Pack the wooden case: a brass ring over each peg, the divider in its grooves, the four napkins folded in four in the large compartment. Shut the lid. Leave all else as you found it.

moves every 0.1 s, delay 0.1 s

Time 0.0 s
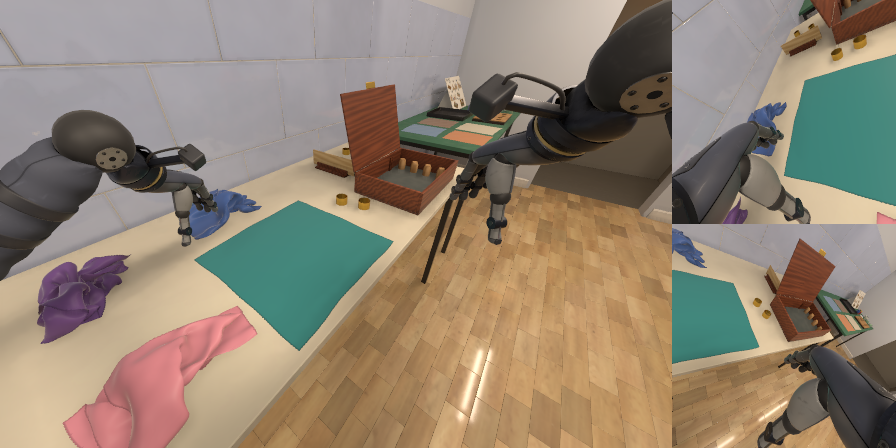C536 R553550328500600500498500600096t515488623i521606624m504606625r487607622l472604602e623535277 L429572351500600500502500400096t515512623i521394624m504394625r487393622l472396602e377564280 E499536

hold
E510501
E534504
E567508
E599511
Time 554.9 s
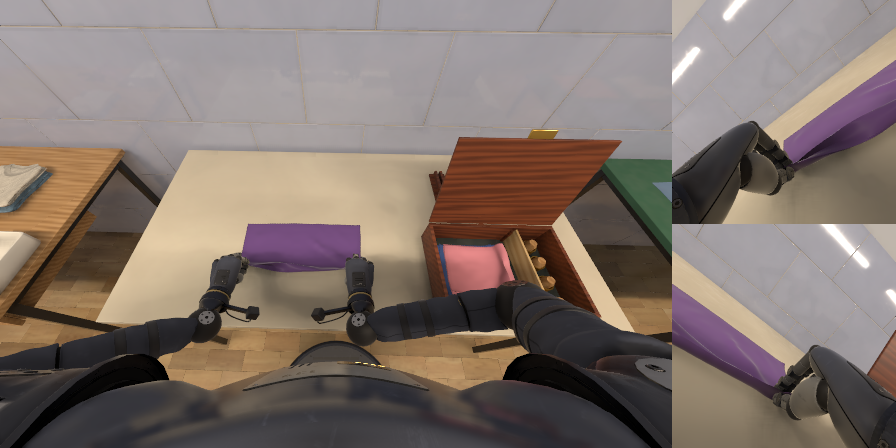C558 R511670321500585553500447585000t514537625i520551626m504552626r487547622l472549610e587615278 L430670322500585553499553415000t515461624i518447626m504451625r487453622l473451610e375595240 E500557

Le508511477
Le509512477
Le512512476
Le514513475
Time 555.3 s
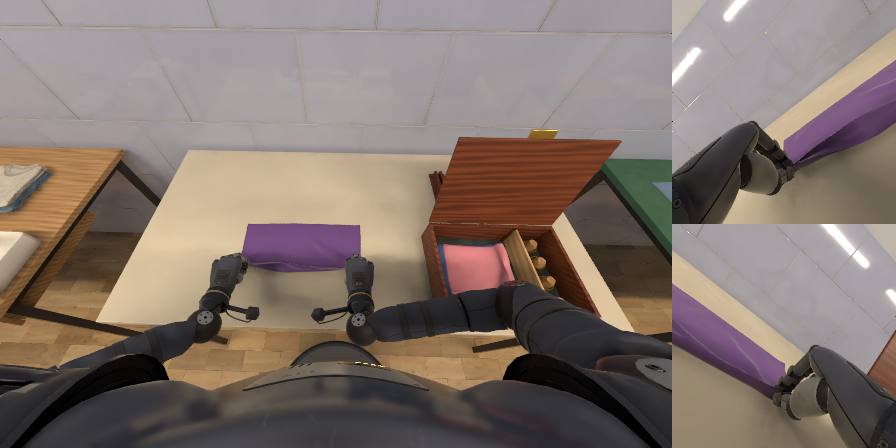C558 R511670321500585553500447585000t514537625i520551626m504552626r487547622l472549610e587615278 L430670322500585553499553415000t515461624i518447626m504451625r487453622l473451610e380600228 E500557

Le517513474
Le519514474
Le521514475
Le517511481
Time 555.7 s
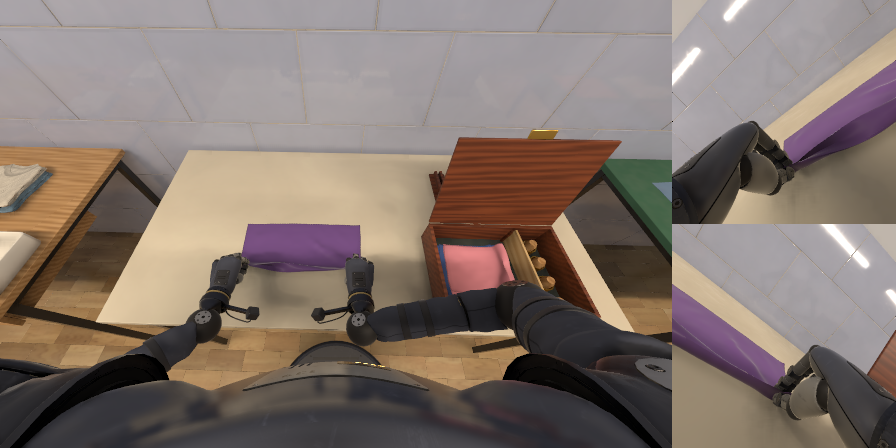C558 R511670321500585553500447585000t514537625i520551626m504552626r487547622l472549610e587615278 L430670322500585553499553415000t515461624i518447626m504451625r487453622l473451610e385605219 E500557

hold
hold
hold
hold
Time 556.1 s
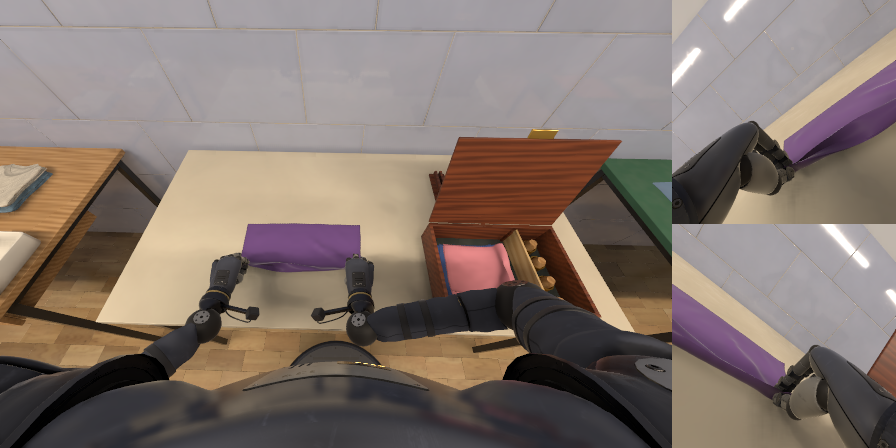C558 R511670321500585553500447585000t514537625i520551626m504552626r487547622l472549610e587615278 L430670322500585553499553415000t515461624i518447626m504451625r487453622l473451610e390608214 E500557

hold
Re501504492
Re503509482
Re504511477
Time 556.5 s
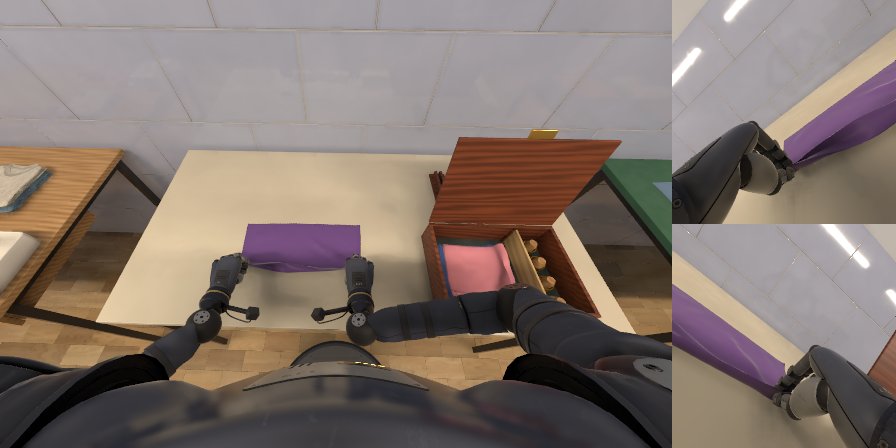C558 R511670321500585553501447585000t514537625i520551626m504552626r487547622l472549610e588617275 L430670322500585553499553415000t515461624i518447626m504451625r487453622l473451610e390608214 E500557

Re503510476
R501500500e501508479
R501501500501500500500e500505489
R500500500e500502497
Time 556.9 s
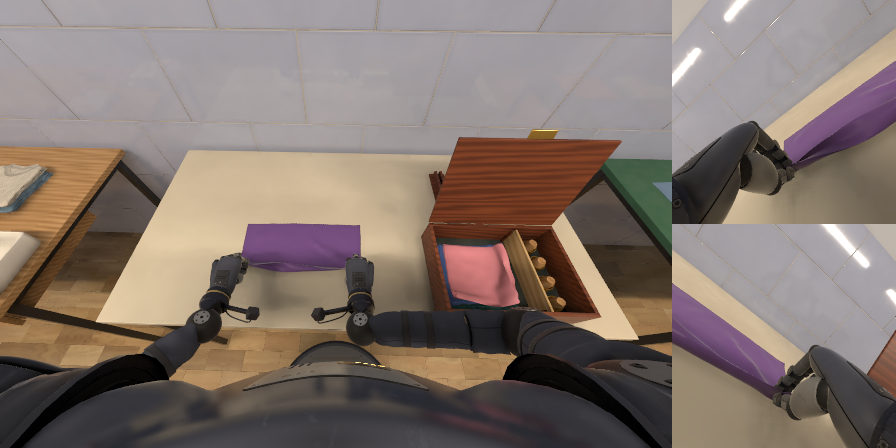C558 R512670321501585553501447585000t514537625i520551626m504552626r487547622l472549610e589620267 L430670322500585553499553415000t515461624i518447626m504451625r487453622l473451610e390608215 E500557

hold
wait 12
Rt504530487i500483493 Lt503473488
Rt503521492i500490496m500496497r500503500l500503500 Lt502482493i502512495m500503497r500497500l499496500
Rt502508498i502502500m500501499r500507500l501504499 Lt501495498i502503498m500497499r500493500l499493500
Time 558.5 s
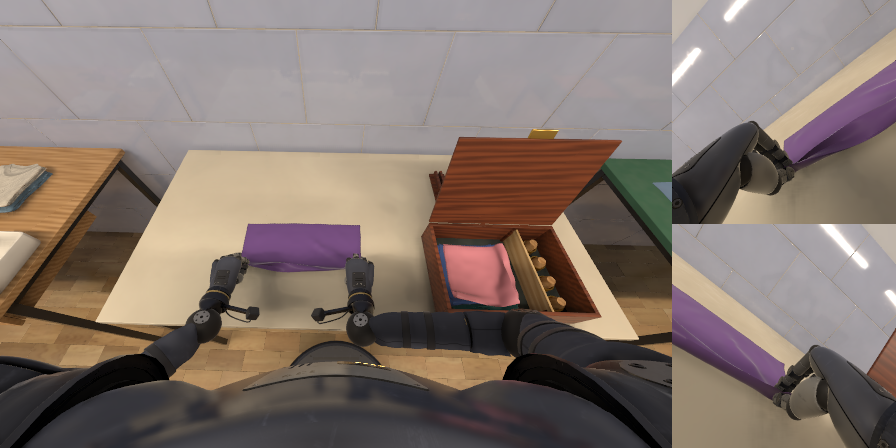C558 R511670321500585553501447585000t514537625i519551626m504552626r487547622l472549610e589620267 L430670322500585553499553415000t515461624i518447626m504451625r487453622l473451610e390608215 E500557

Rt501502499i502505500m500504500r500508500l500506500 Lt500501500i502498499m500494500r500492500l500492500
Ri501507500l500505500 Li501498499m501494500l500495500
Ri501508499m500502500l500505500 Lt499502501l500497500
Ri501505499 Li501499500m500499500
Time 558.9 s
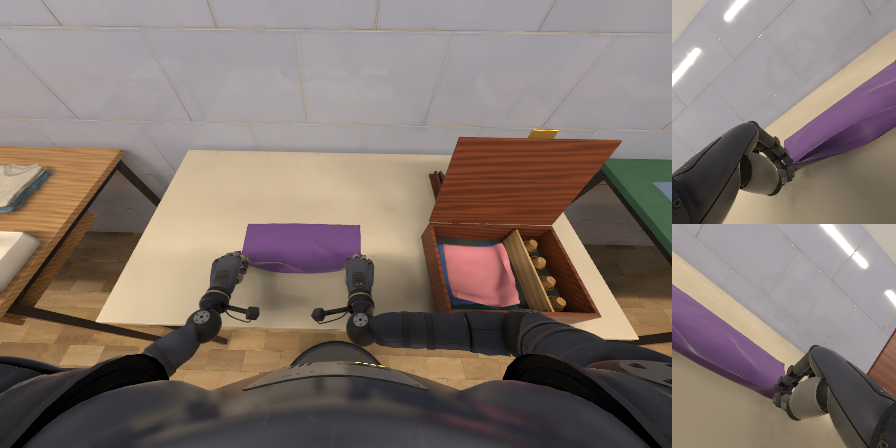C558 R511670321500585553501447585001t515538624i521553626m504555625r487555622l472555609e589620267 L430670322500585553499553415001t515461624i520445625m504445625r487445622l473443610e390608215 E500557

Ri500501500
Rt500497500i500501500m500502500r500503500l500503500 Lt500502499i500498500m500498500r500497500l500497500
L500499500
R500500499i500501500 Lt500502500
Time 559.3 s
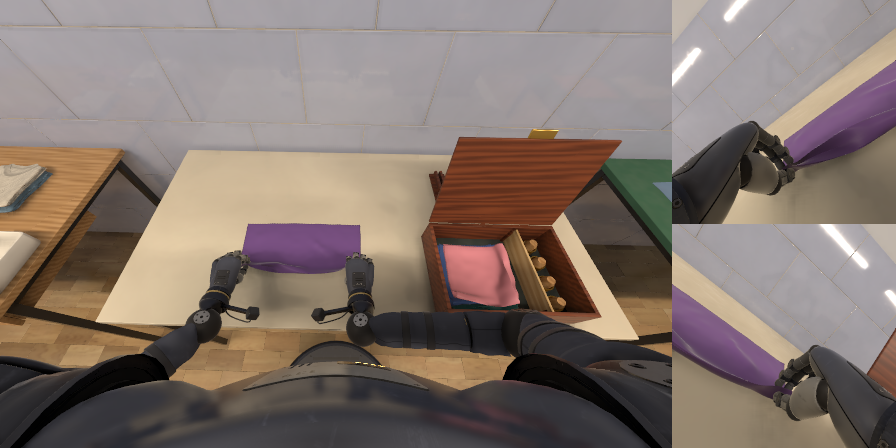C558 R511670321500585553501447585005t515537624i521558625m504557625r487557622l473560609e589620267 L430670322500585553499553415005t515463624i521443625m504443625r487443622l472441610e390608215 E500557

hold
Rt500497500i500502500m500503500r501503500l500503500 L500500499t500503500i500497500m500497500r500497500l500497500
Lt500503500
R500499499i500502500r500502500
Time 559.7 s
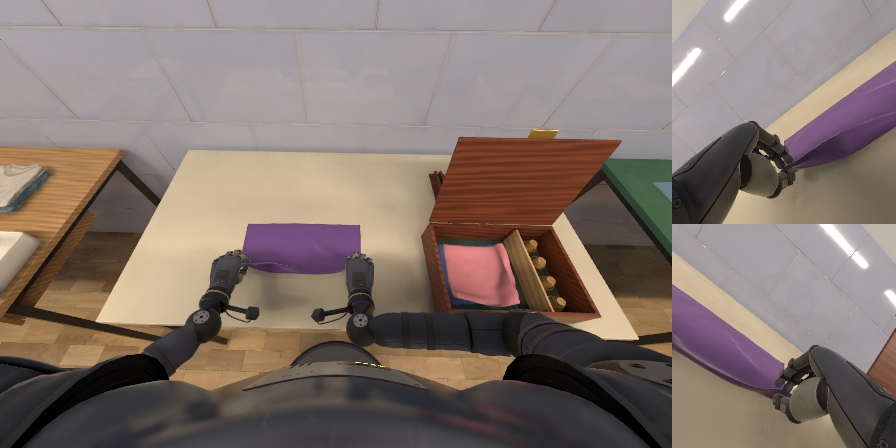C558 R511670321500585553501447585008t515535624i521559625m504558625r487559622l473561609e589620266 L430670321500585553499553415008t515465624i521442625m504441625r487441622l472439610e390608214 E500557

hold
Rt500497500i500503500m500503500r500503500l500503500 L500499500t500503500i500497500m500497500r500497500l500497500
hold
L500500499
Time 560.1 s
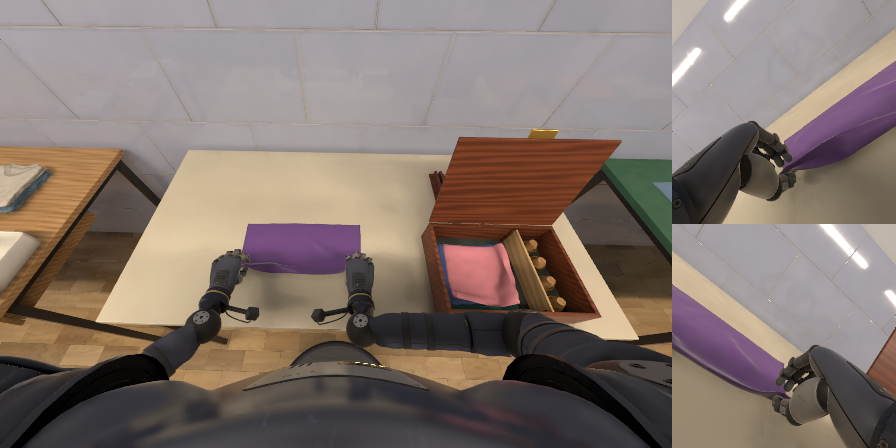C558 R511670320500585553501447585015t515532624i521562625m504562625r488563622l473565609e589620266 L430669321500585553499553415016t515468624i521438625m504438625r487437622l472435610e389607214 E500557

Rm500501500 L500500499
Rt501497500i500503500m500503500r500503500l500503500 Lt501503500i500497500m500497500r501497500l500497500
R500499499m500503500
Lr500498500
